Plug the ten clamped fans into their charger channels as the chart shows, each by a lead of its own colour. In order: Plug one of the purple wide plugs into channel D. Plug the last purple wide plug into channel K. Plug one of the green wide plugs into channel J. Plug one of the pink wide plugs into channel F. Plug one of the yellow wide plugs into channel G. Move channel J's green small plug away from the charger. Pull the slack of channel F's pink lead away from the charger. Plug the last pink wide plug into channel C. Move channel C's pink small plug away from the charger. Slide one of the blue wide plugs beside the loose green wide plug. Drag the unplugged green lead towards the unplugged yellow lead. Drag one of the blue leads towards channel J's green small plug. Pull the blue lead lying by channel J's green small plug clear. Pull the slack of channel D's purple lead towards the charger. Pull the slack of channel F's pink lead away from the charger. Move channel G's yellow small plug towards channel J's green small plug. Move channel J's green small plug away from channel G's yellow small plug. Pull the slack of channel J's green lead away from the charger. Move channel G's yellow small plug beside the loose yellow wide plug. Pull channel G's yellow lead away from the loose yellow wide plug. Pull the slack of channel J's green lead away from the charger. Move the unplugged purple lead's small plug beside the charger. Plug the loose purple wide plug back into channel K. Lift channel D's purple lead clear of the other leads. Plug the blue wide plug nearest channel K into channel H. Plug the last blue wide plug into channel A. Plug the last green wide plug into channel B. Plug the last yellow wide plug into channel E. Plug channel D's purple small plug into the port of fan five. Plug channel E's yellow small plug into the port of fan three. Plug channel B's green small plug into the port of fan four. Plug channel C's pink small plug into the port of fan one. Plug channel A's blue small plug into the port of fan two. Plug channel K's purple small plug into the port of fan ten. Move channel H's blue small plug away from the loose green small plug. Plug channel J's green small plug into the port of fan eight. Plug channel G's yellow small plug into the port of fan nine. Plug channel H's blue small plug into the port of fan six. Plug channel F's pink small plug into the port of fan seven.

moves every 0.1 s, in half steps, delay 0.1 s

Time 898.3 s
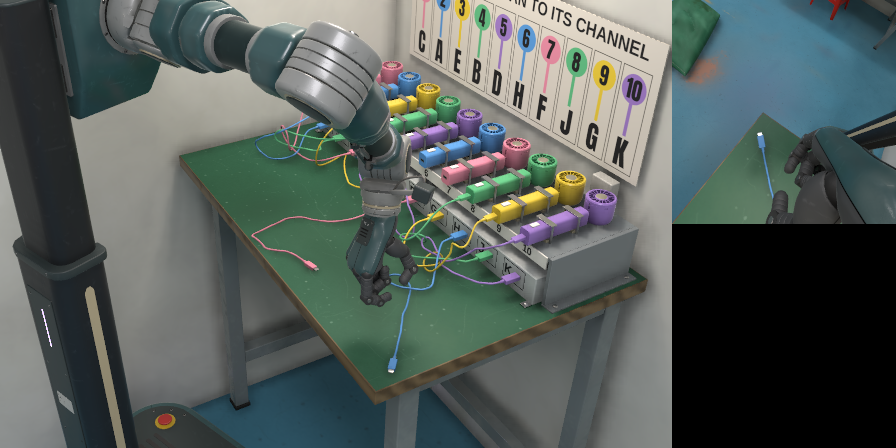C533 R526699505547588504428541444011t518528606i517566608m506543574r490540566l478539559e498591468

R487532458492554530500
R487532456495554531500
R489534455499554530500
R490538461500550527500
R494544473501536516500
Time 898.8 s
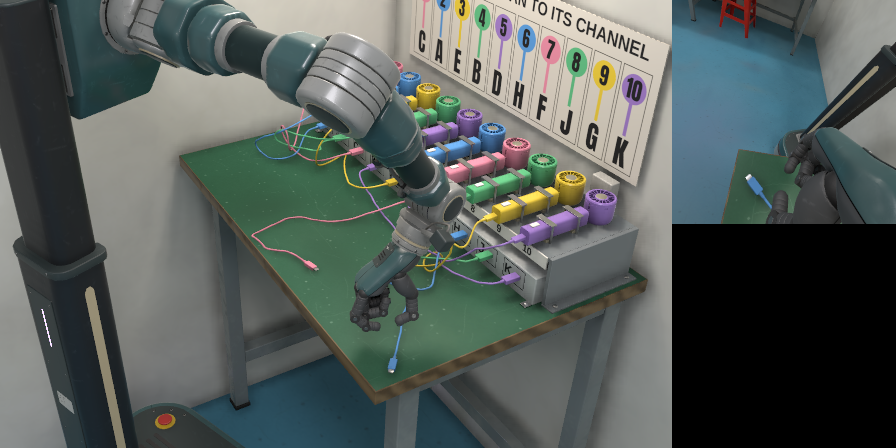C533 R521709492514597480401512488011t518528606i517566608m506543574r490540566l478539559e503596472

R496546487500520506500
R496532495501508502500
R498512499500504500500
hold
R496498501
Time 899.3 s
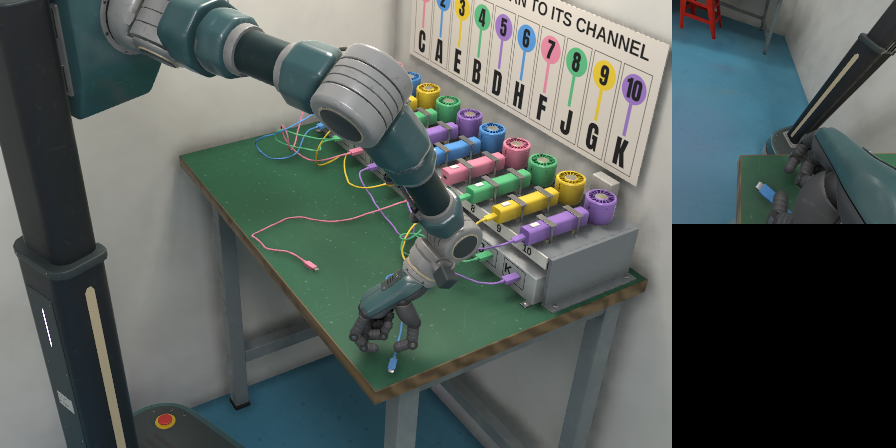C533 R521717489506598479400507502011t518528606i517566608m506543574r490540566l478539559e507601477

R499500502500502500500
R509504508500514500500
R517510514501528502500
R520518517501530502500
R514522512500526500500
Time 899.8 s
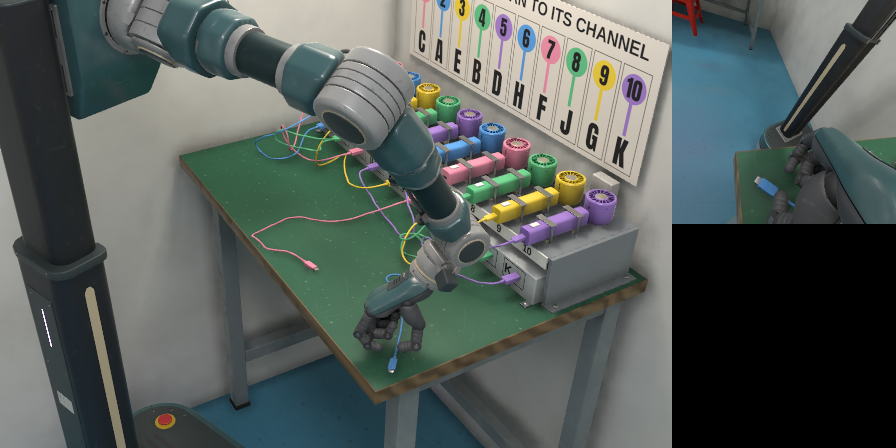C533 R523718490503598479401506515011t518528606i517566608m506543574r490540566l478539559e508602478

R507522508
R501518502500506500500
R498516501
R498514499
hold
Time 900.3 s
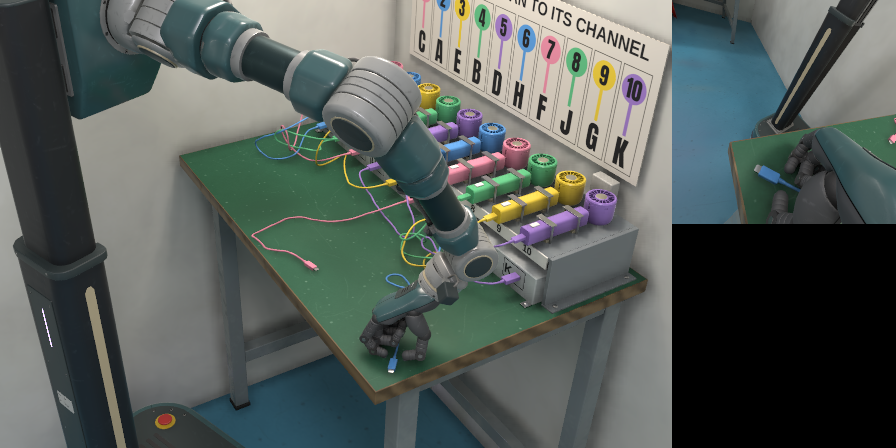C533 R525723492500598478403505524011t518528606i518565607m506543574r490540566l478539559e511607482

R500506500
R500506500
Rt500502500i500499501m500500499r500500499
Rt500506498i500496499m500500497r500500497l501501498
Rt501512496i502490497
Rt502518492i503484493m500500497r500500497l501500497
Rt502516493i503486494m500500497r500500497l500500498
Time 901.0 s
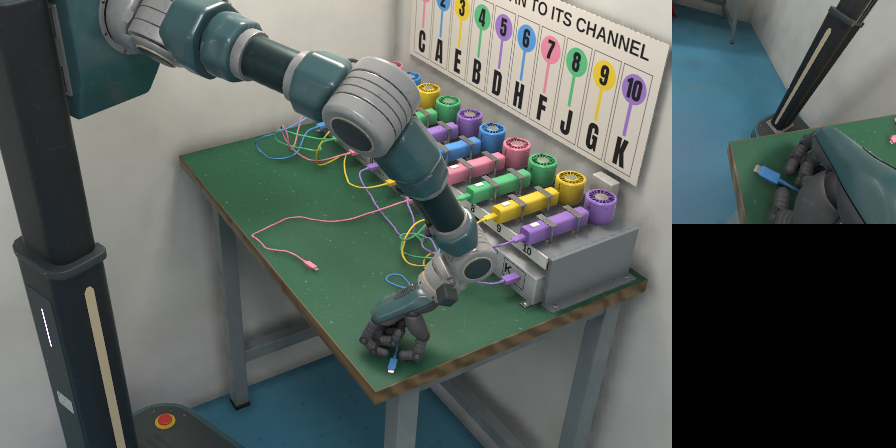C533 R525724492500598478403505524006t518532605i518563605m506543572r490540564l479539558e511608483

Rt501512495i502489496m500500497r500500497l500500498
Ri501487494m500500497r500500497l500501498
Rt502512494i500485492m500500497r500501497l501501498
R499496502t502513493i503485492m500500497l500501498
R499488502t502514492i503484491m500500497r500501498l500501498
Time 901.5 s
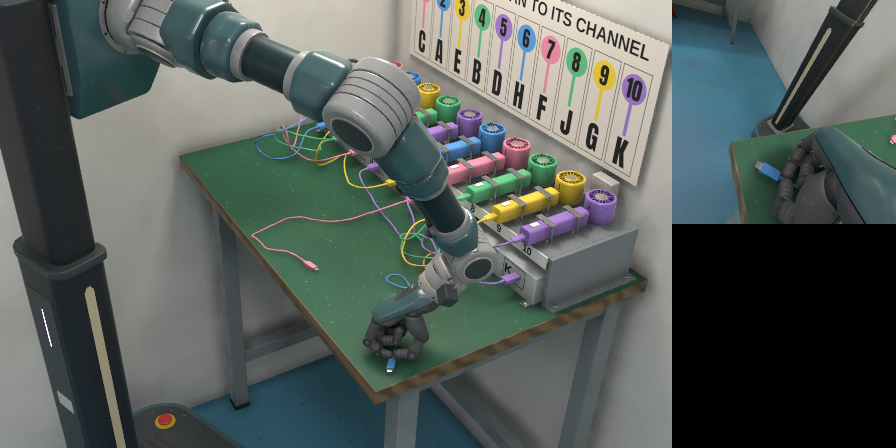C533 R525724491500598478403505524000t518541603i519556605m506543567r490540559l479540554e511608482

R499476504t503515491i504483490m500500497r500501498l500501498
R497466509499496498500t502513493i503486491m500501498
R490458522499484498500t501509496i502489494m500501498r500501498l500501498
R487452533500470500500t501506498i501493497
R483448541501460502500t502509496i502491495m500501499r499501499
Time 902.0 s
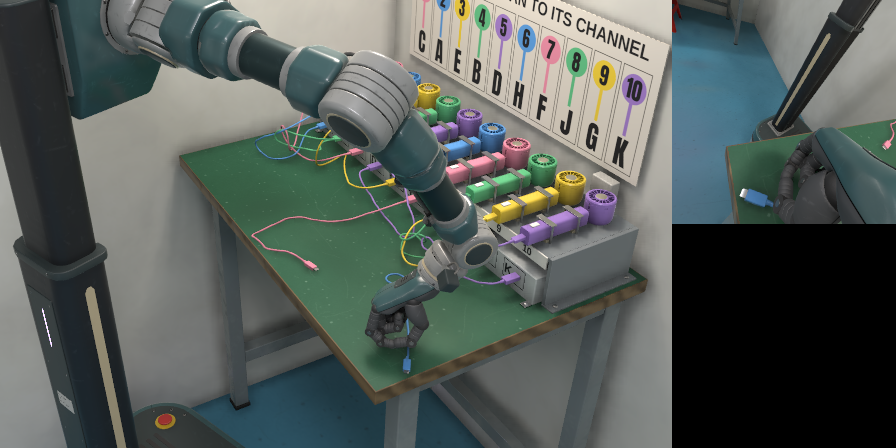C533 R524718494502598478402506520000t518543604i519553606m506544563r490541556l478542551e509603479

R486456536500462500500t502512494i502488493r499502500
R491476517t502514492i503486491
Rt503516490i504484489r500501500l500500501
Rt503517488i503483487
R501500496t503516488i504484488m500500501
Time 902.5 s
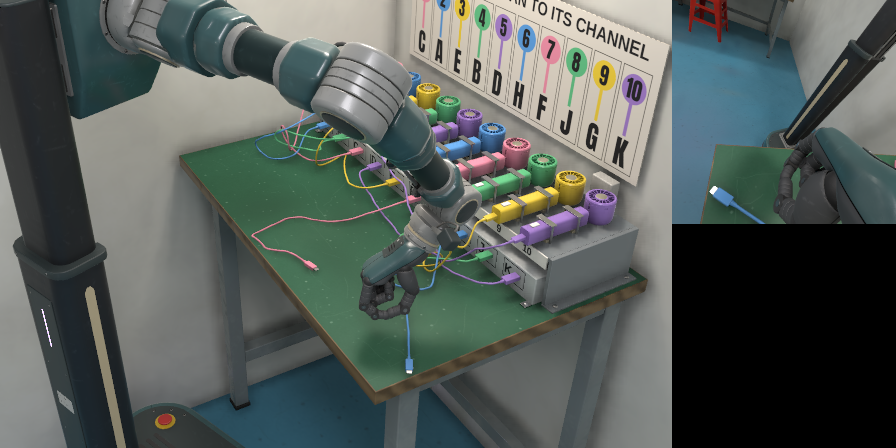C533 R522709500507598479400506497000t517544605i519553607m506545562r490543556l478542550e508600477

R512504484500504500500t502507494i502493494m500500503r500499502l501498502
R525510472500510500500t500493500i499506499m500500507r500499505l502496504
R532516467500512500500t500484501i499515501m500500508r500498509l501498507
R529518470500510500500t499485502r500498507l500499504
R520520477500506500500t499489502i498509501m500499505l500499503
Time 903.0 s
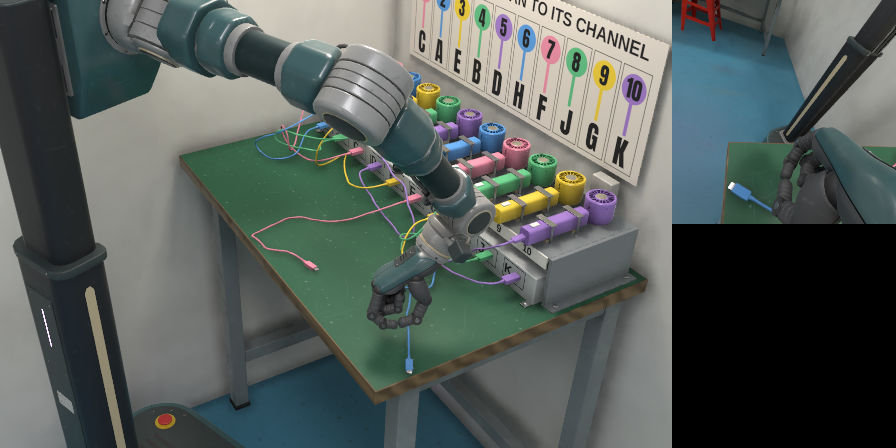C533 R527711495505598479400506502000t518538604i520559606m507545569r490542561l479539555e508602478

R510524484499504498500t500496501i499502500m500499504r500500502l500500502
R503526491i499500500r500500501
R500522494
R499512498t500501500i500499500
Ri500499500
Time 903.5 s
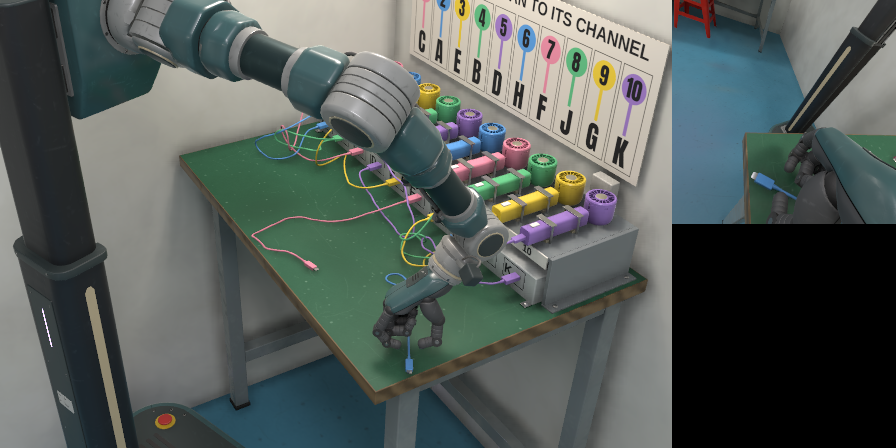C533 R530718491505598479400506506014t517527606i518567608m506544574r490541566l478539559e510605481

hold
R496498501
hold
hold
R498500501
R499500502
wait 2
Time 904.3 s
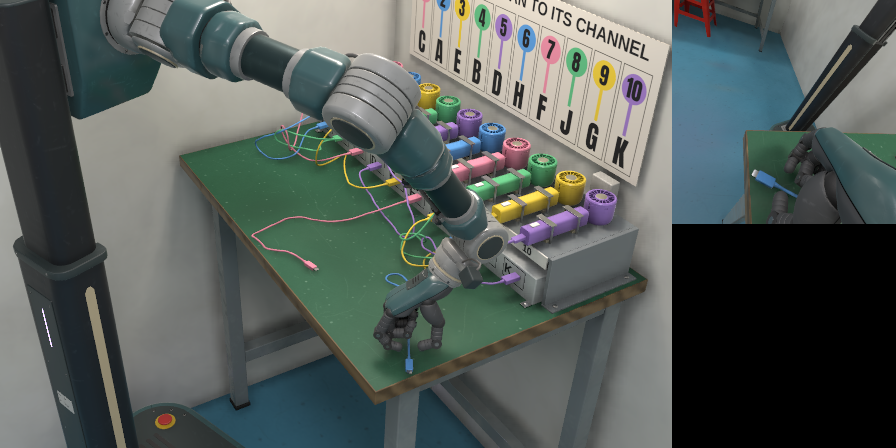C533 R531718491505598479400506506012t517528606i518566608m506544574r490541566l478539559e511606482

hold
R498510499501500502500
R498520499
R498524501499500502500
R498518501
R498512501
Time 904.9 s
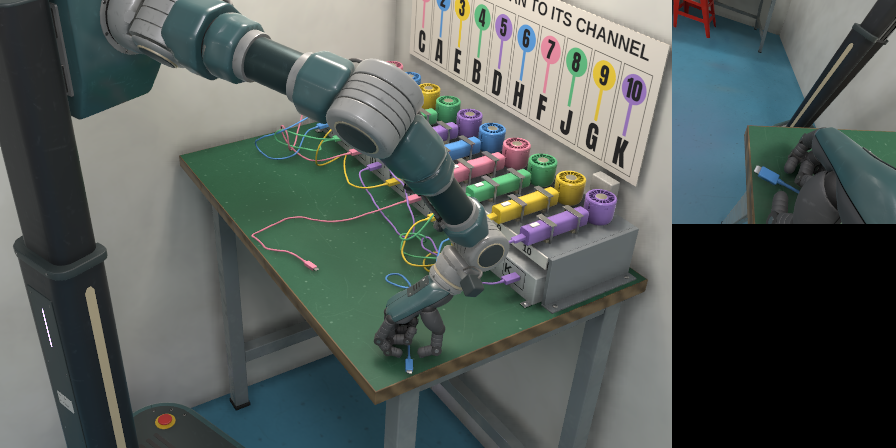C533 R531722491503598478400505506012t517528606i518566608m506544574r490541566l478539559e512608484

R498510499
hold
Ri499500501
Rt500501500
Rt500504499i500497500m500500498r500500498l501500499
Rt501507498i501494499m500500497r500500497l501500497
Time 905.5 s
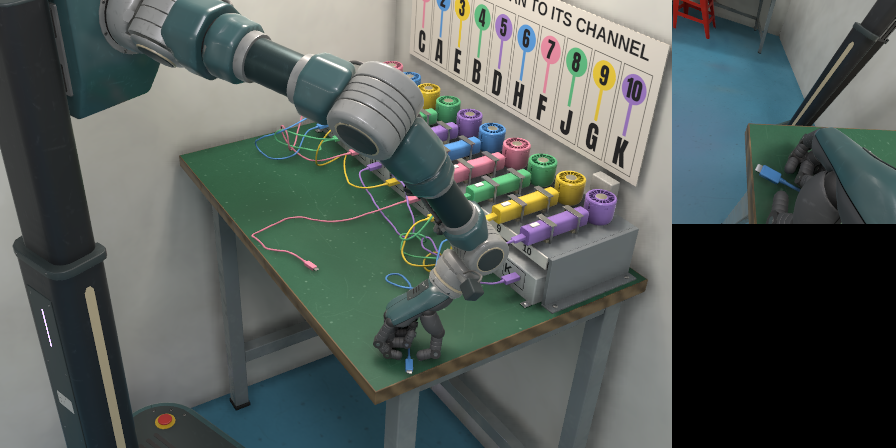C533 R530723491503598478400504506011t517529606i518565606m507544574r490541566l478539559e513610485

Rt501513494i502488495m500500497
Rt502518491i503484492m500500497r500500497l501500497
Rt502515493i503486494m500500497r500500497l500500498
Rm500500497l500500498
Rt501512494i502488494m500500497r500500497l500501498
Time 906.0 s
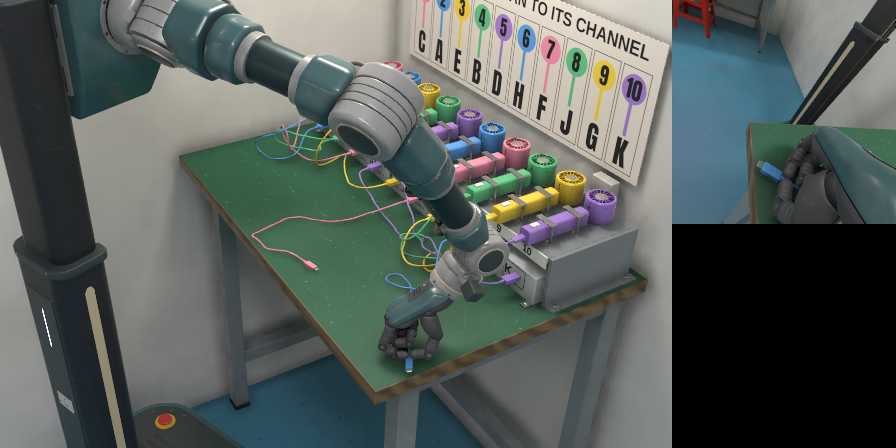C533 R531724491503598478400504506000t518541602i519556604m507544569r490540561l479539555e513610485

Rt502513493i503487493m500500497l501501498
Rt502514492i503485492m500500497r500501497l500501498
R496496501t502515491i503484491m500500497l500501498
R496490501
R499482502t503517489i504483489m500501498r500501499l500501499
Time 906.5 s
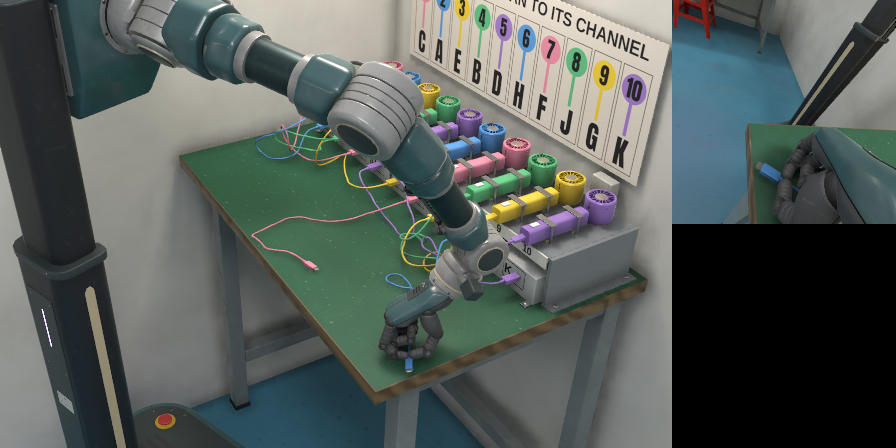C533 R531723491503598478400504506000t518541604i519555606m507544564r490541557l479541552e512610485

R497476503t502514492i503486492m500501498r499501499
R495472506t501510495i502490495m500501498r499501498l500501499
R495474506t501508496i502492496
R497482503r500501499
Ri501491495
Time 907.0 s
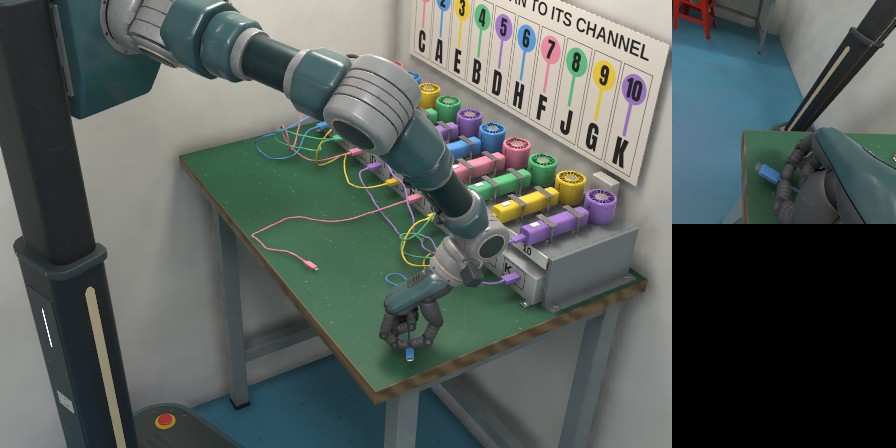C533 R530718492503598478400505506000t518540606i520554608m507545562r490542556l478542550e511606482

hold
hold
hold
R488482516502488499500
R479464534502476499500
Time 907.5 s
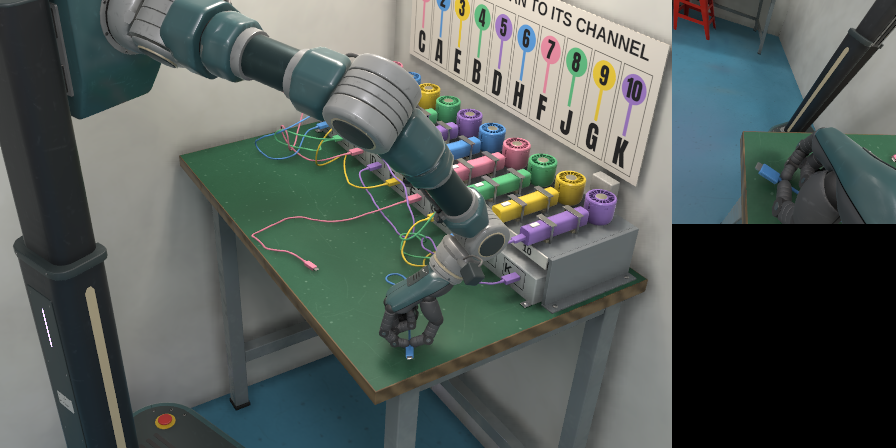C533 R530717492503598478400505505000t517540606i519554608m507545562r490543555l478542550e511606482

R473454544502470499500
R472456544502468499500t501509495m500500501
R471458549502464499500t501510494i502490494
R470460553501460502500t502509495i502491495
R469464562501454502500t501509495
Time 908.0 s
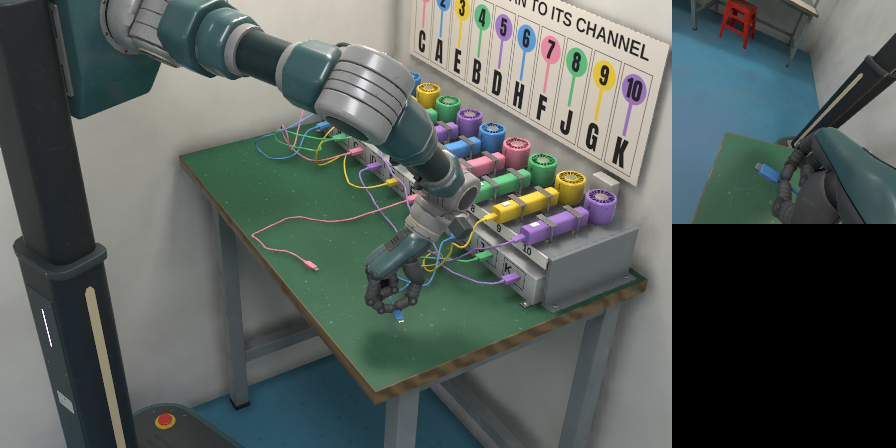C533 R524707504509598482403505476000t518540606i520554608m507545563r490543555l478542550e508601478

R466470569501448502500t501511493i501489493
R466472573501446502500t501511494i500490494
R466472573501446502500t502512493i501489493
R468472573501446502500t502514492i502487492
R465472571501446504500t502513492i502488492
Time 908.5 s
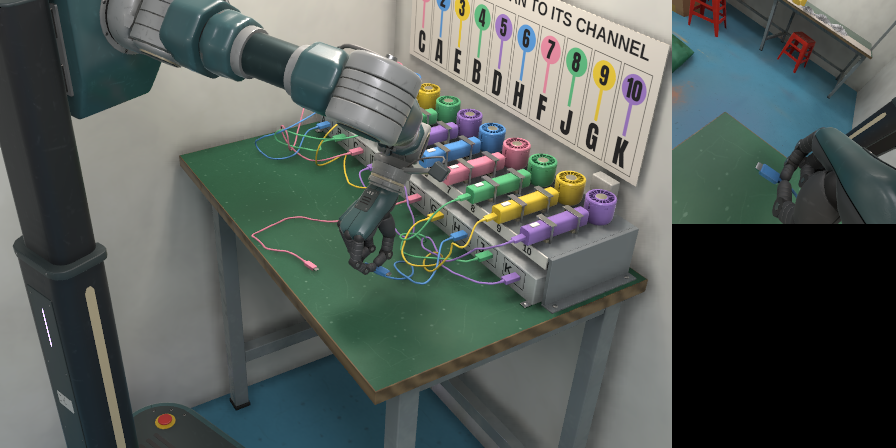C533 R517700520514598488421504439000t517540606i519554608m507545563r490543555l478542550e511604482

R467472571501446504500t503514491i503487491
R470472572501448502500t502510494i502490494e526524551
R476480574501448502500e529522562
R486488577499448502500e529526568
R492494578499450502500
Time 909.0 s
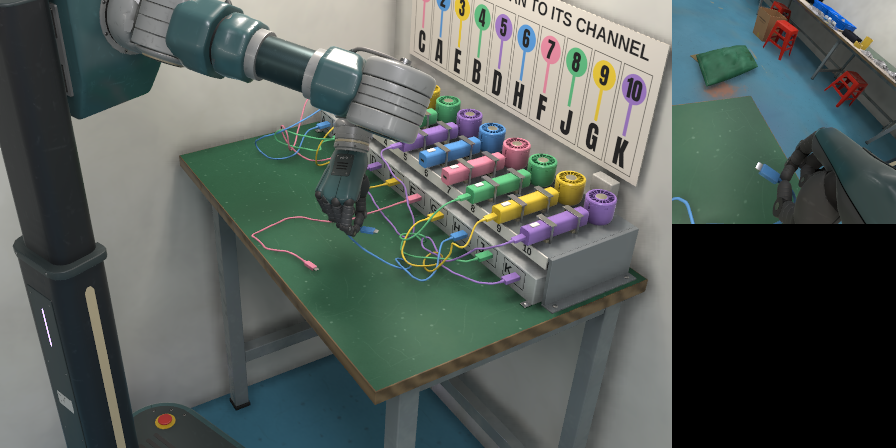C533 R510693541515599497462503408000t517540606i519554608m507545563r490543555l478542550e518611495

R495494579499450502500
R497494578499450502500
R496494576497450503500e517512578
R496496576497450503500e519494582
R498496578499450502500e517478585
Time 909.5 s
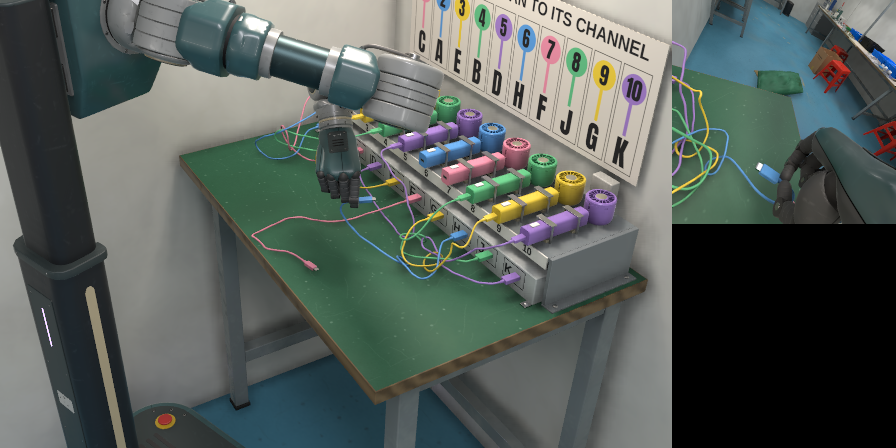C533 R509692561512599501506500400000t517540606i519554608m507545563r490543555l478542550e523617514

R505496572499454502500e513470578
R513498563499458502500e509468564
R524500551499466502500e506466548
R532502543499472502500e504474532
R537504539499476502500
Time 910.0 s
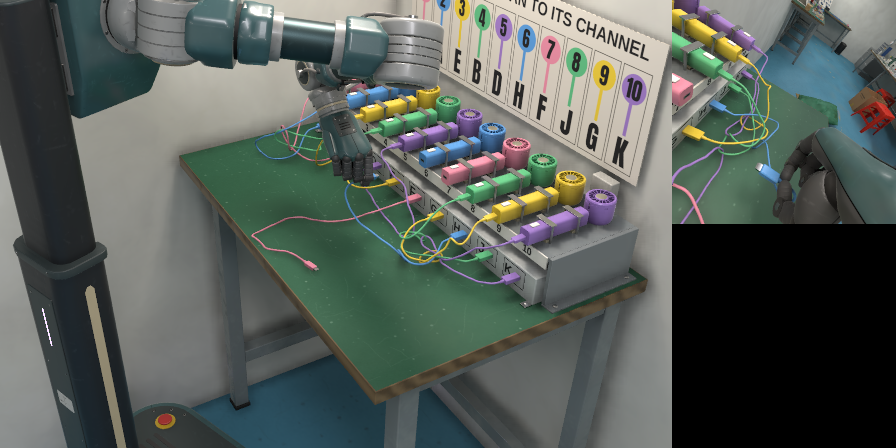C533 R513692578509600503541499409000t517540606i519554608m507545563r490543555l478542550e526610533

R535504540499476502500
R536504541501476502500
R532502538500476500500
R520502523500484500500
R507500508
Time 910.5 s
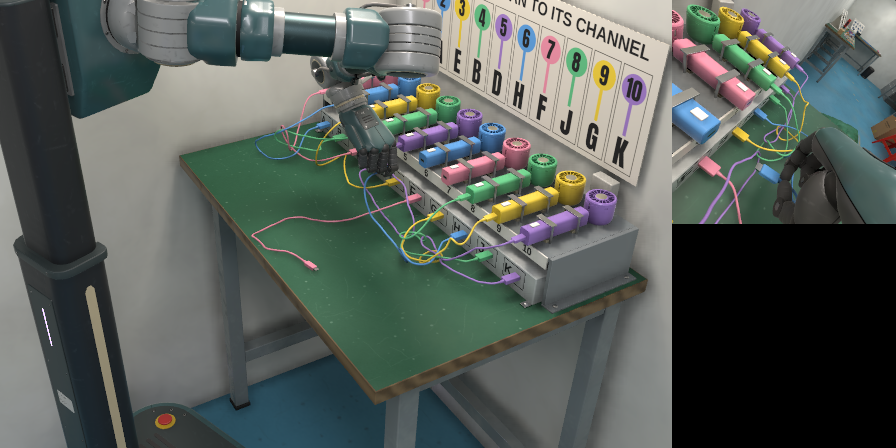C533 R521693587506600504558500419000t517540606i519554608m507545563r490543555l478542550e526608538

hold
hold
hold
hold
R512502507499500504500
R529502514497498509500
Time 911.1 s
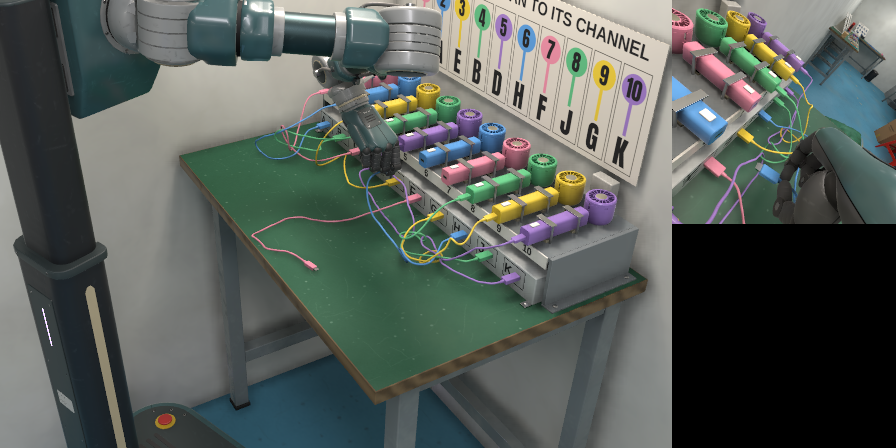C533 R523693588506600504560500420000t517540606i519554608m507545563r490543555l478542550e526608539

R537504520497498509500
R537502518496498507500
R530502516497500505500
R522498512
R511498507
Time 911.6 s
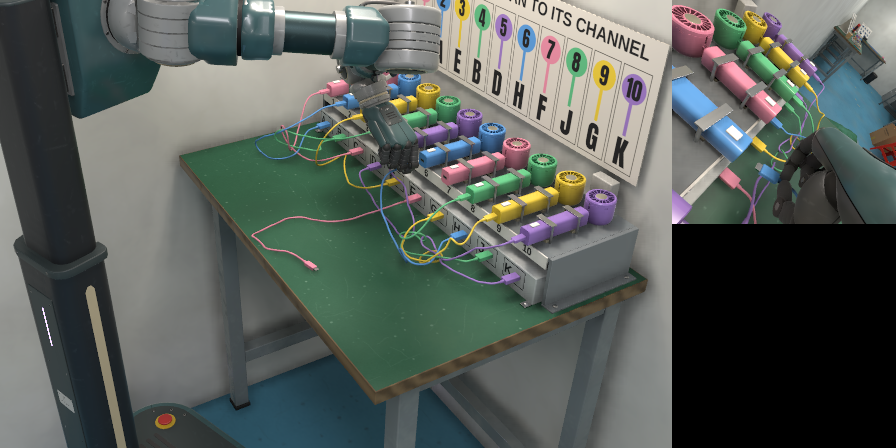C533 R531694592499600501561502421000t517540606i519554608m507545563r490543555l478542550e526608541

hold
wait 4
R498500499
hold
hold
hold
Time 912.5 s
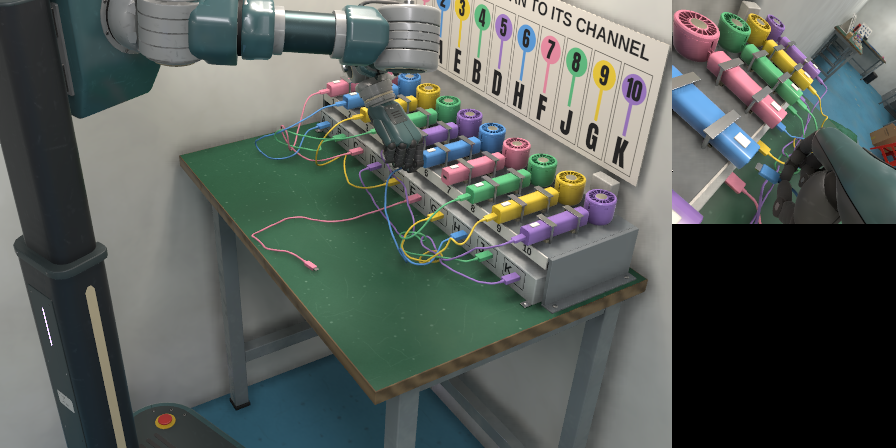C533 R533694593499600501561502421000t517540606i519554608m507545563r490543555l478542550e526608541

R502498501502500501500
R507496504503500503500
R508496506503500503500
R506498506
hold
R501498504
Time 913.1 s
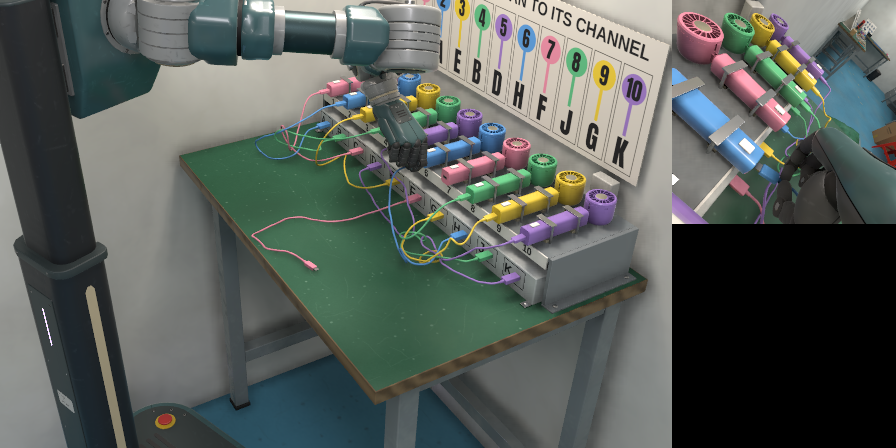C533 R535694594497600503561504421000t517540606i519554608m507545563r490543555l478542550e526607540

R501498502
R501498502
Rt502512493i502489493
Rt503514491i503487491
Rt503516490i503485490
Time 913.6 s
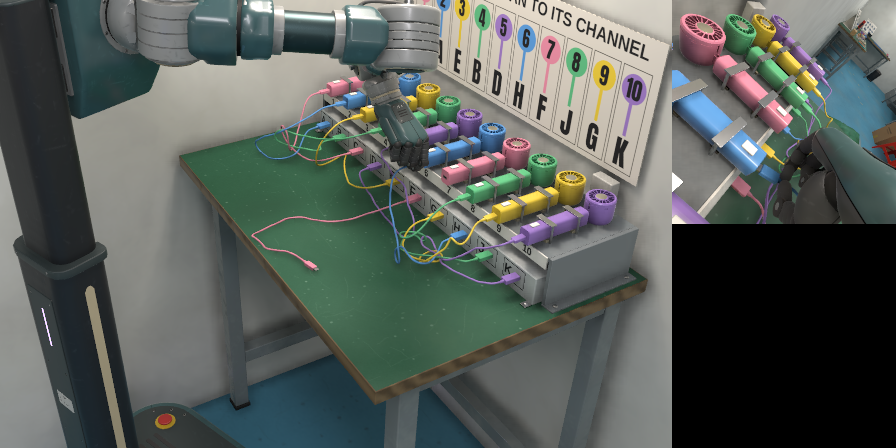C533 R535694594497600503561504421000t517541606i519554608m507545563r490543555l478542550e526607541

Rt503518488i503483488
Rt504520485i504481485
hold
R501500502
R501500504502504499500
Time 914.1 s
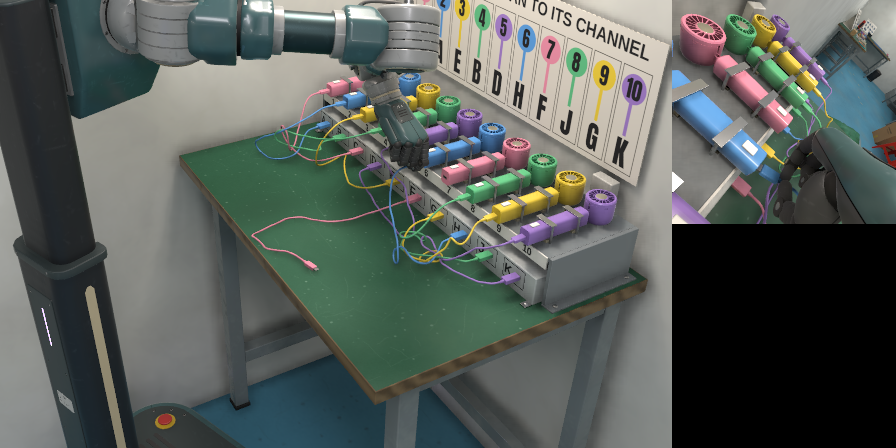C533 R535694594497600503561504421000t516541606i519554608m507545563r490543555l478542550e526607541

R500498506501510498500
R500498508501514498500
R500498508501514498500
R500498508503514497500
R500498508503512497500
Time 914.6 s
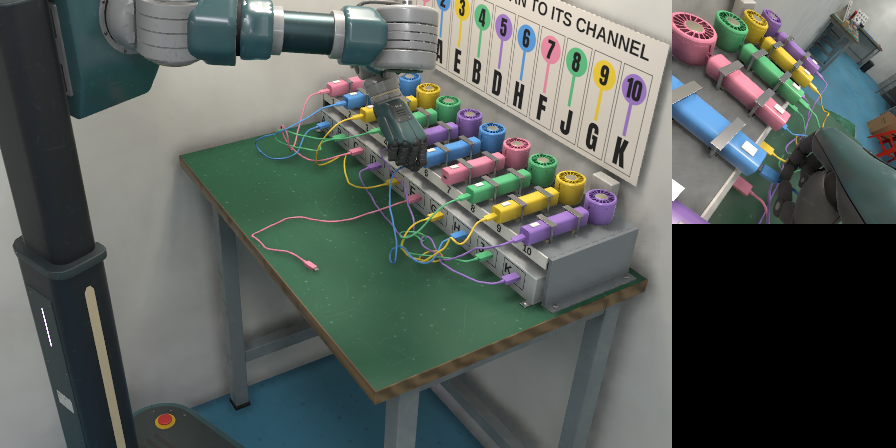C533 R535694595498600504555504416000t516541606i519554608m507545563r490543555l478542550e526608542

R502500508501510498500
R502498506501506498500
R502498506501504498500
hold
hold
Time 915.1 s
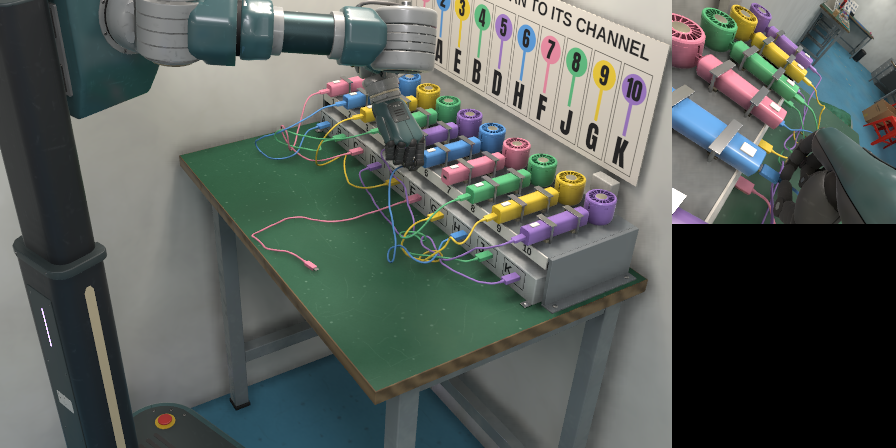C533 R534694596500600505548504413000t516541606i519554609m507545563r490543555l478542550e526609544

hold
R506496505501500498500
R506496505503500495500
R507496504
R507498504503500495500
R508498506505500494500
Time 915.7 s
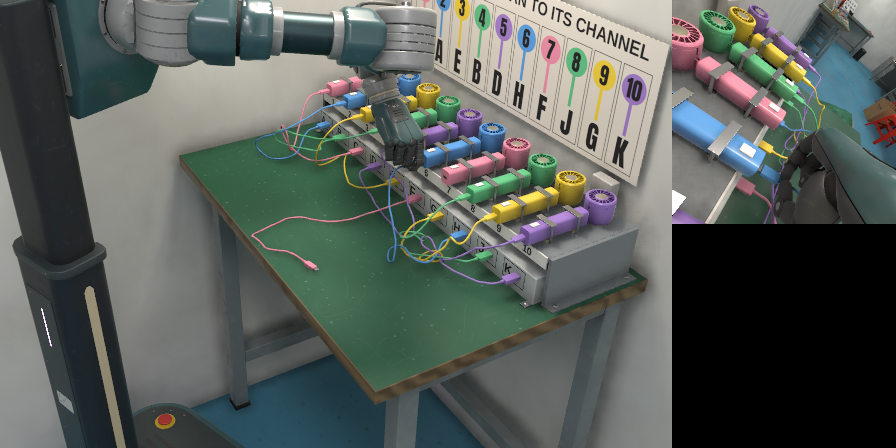C533 R535694596502600506548504412000t516541606i519554609m507545563r490543555l478542550e526609543

R508498506505500494500
hold
hold
R506496505500500500500
R503496503498500501500
R501498502499502502500
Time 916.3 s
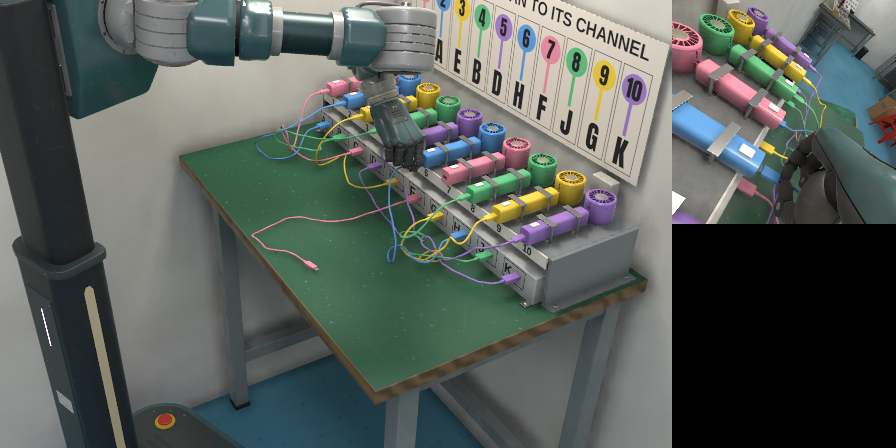C533 R535694596504600508548505412000t516541606i519554609m507545563r490543555l478542550e526609543

R498498501
R499498498500502500500
R499498498500502500500
R500498500
R502498501
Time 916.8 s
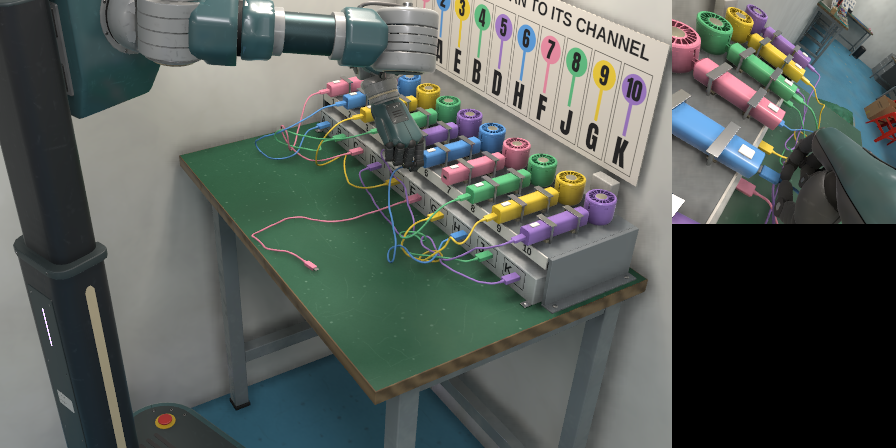C533 R535694596503600507547505412000t516541606i519554609m507545563r490543555l478542550e526609543

R505498503
hold
hold
R502498501
R500498500
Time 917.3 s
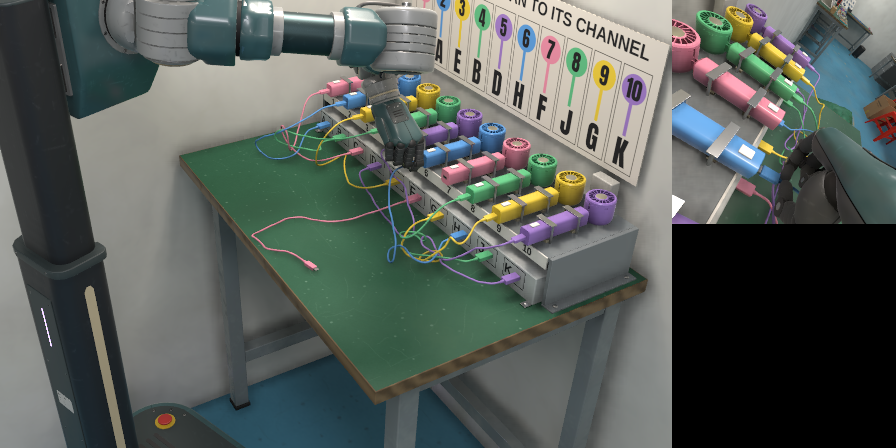C533 R535694596502600507547505412000t516541606i519554609m507545563r490543555l478542550e526609543

R498498499498502499500
R497498497495500497500
R497498497495500497500
R498498499497500497500t505519487i504482486
Rt504515491i503485490m500500499
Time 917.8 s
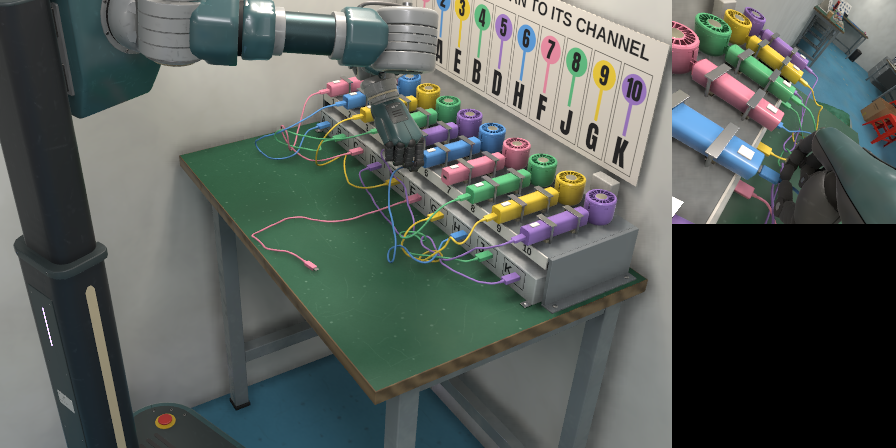C533 R535694596504600504546502411000t516541606i519554608m507545563r490543555l478542550e526609544

Rt503510494i502490494r500501499
hold
R500498500r500501500
R502498501m500500501
R503498503
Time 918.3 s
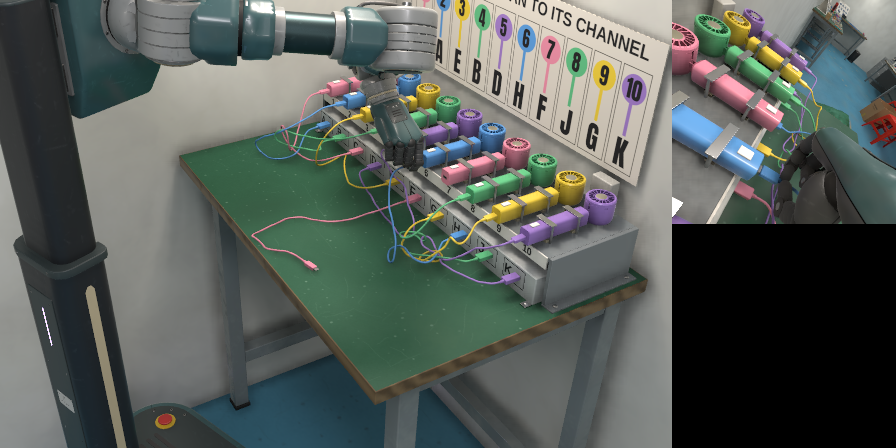C533 R535694595504600504546501411000t516541607i519554609m507545562r490544555l478542550e526609544

Rt503512492i503488492
Rt503514491i503486491
R503498503500500500500t504516489i504484489
Rt504518488i504483488
Rt505520486i505481486
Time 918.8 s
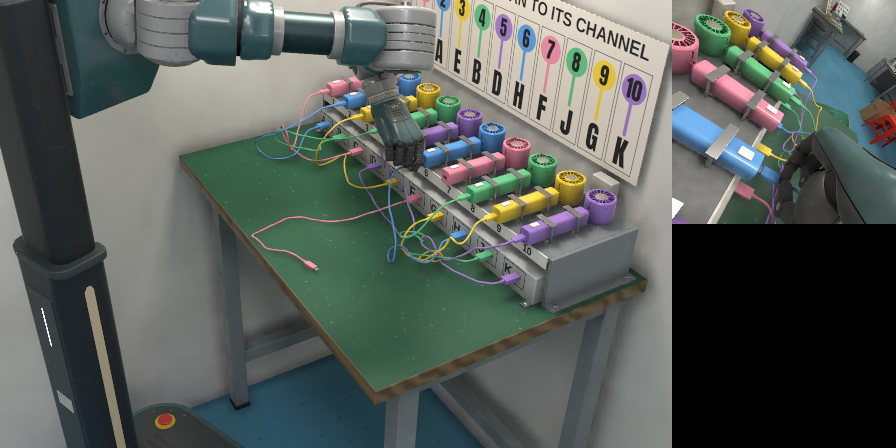C533 R535694595504600503546501411000t516541607i519554609m507545563r490544555l478542550e525609544

R501498502t505520485i505480485
R498498501
R496498499
R495498497500492500500
R494496495500484500500
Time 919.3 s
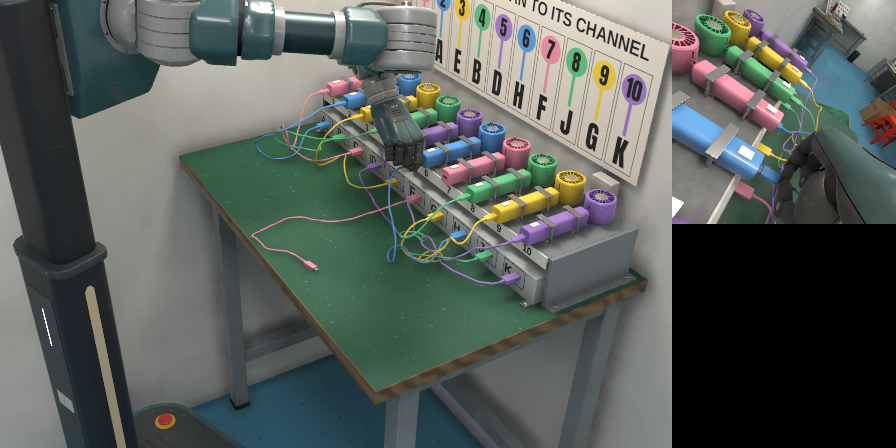C533 R535694596504600504547501412000t516541607i519554609m507545563r490544555l478542550e525609544

R494496494500480500500t504517488i504483488
R496496495500480500500t503513492i503487492m500500499r500500499
R499498498t503510494i502490493
R502498501e501492502
R503500503
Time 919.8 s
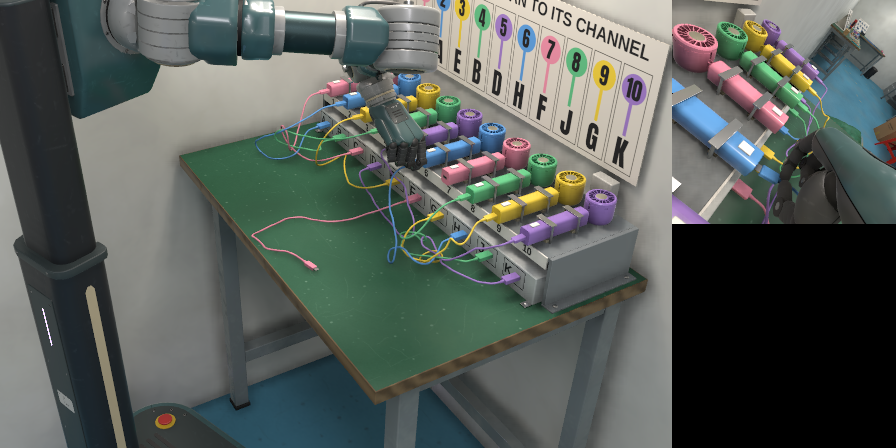C533 R535694595504600504558501419000t517541607i521554609m507545562r490544555l478542550e526608542

R501498504
R501498504t502512493i498490494m500500501r500500501
Rt503514491i499488492
Rt504515489i500486490
R498498501500498500500t505514491i503486491
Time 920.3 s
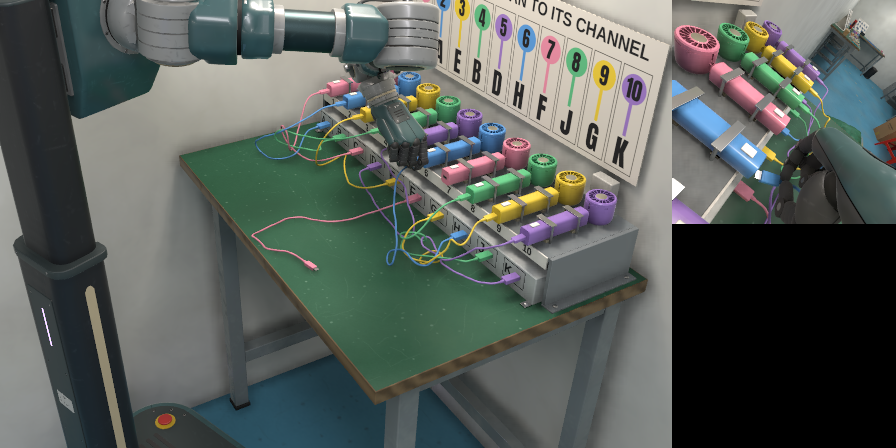C533 R536694595504600504558501419000t514541607i519554608m507545563r490543556l478542550e526607542

Rt504511493i502489493m500500499r499500499
Rt505513492i503487492
Rt504510494i502490494
R493498498
R488498495500502500500m500500501
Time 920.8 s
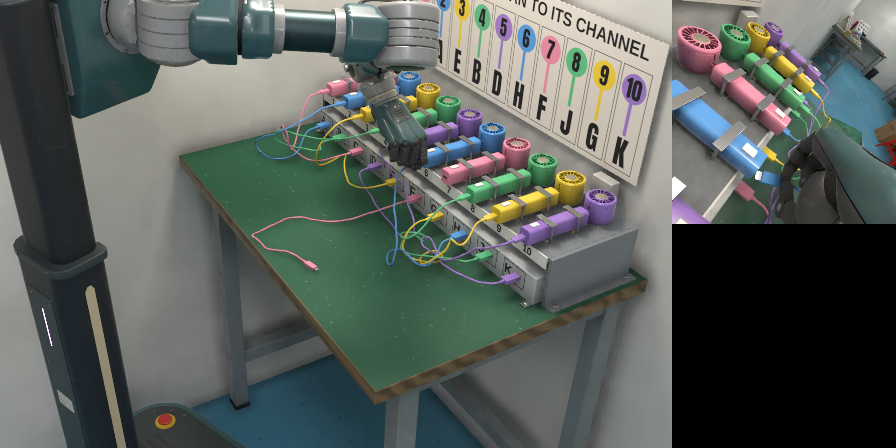C533 R536694595504600504559501419000t514541607i519554608m507545562r489543555l478542550e526607542

R486500494499506504500
R488500493500512508500
R490500495499514511500
R493498498499516511500
R494498500499516511500
